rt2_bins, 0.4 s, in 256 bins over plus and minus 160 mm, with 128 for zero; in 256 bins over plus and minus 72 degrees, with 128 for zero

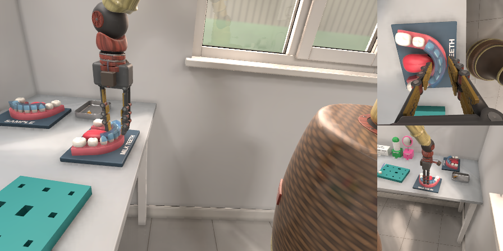R 667 -16 875, 0 0 -100, -91 -41 0, 38. Camera 258 409 1153, 35 -84 -42, -90 -43 10

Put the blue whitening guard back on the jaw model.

0 127 128 145 128 125 128 181
